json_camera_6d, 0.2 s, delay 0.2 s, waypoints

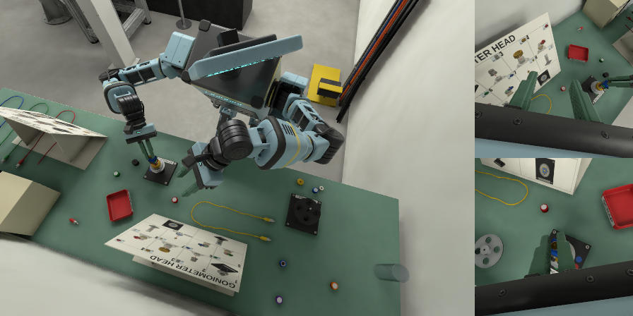R -354 -9 901, 21 90 38, -94 30 -18, 10. L -145 70 607, -68 53 51, -35 -84 40, 48. Base. Camera 986, 3 -43 -90
{"right": {"position": [-0.354, -0.009, 0.901], "rotation": [0.274, 0.315, -0.909, -0.938, 0.296, -0.180], "gripper": 0.010}, "left": {"position": [-0.145, 0.070, 0.607], "rotation": [-0.647, -0.089, -0.757, -0.354, -0.845, 0.402], "gripper": 0.048}, "base": [0.000, 0.000, 0.000]}

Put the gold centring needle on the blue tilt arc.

{"right": {"position": [-0.355, -0.004, 0.911], "rotation": [0.266, 0.319, -0.910, -0.940, 0.297, -0.170], "gripper": 0.000}, "left": {"position": [-0.146, 0.070, 0.608], "rotation": [-0.647, -0.089, -0.757, -0.354, -0.845, 0.401], "gripper": 0.048}, "base": [0.000, 0.000, 0.000]}
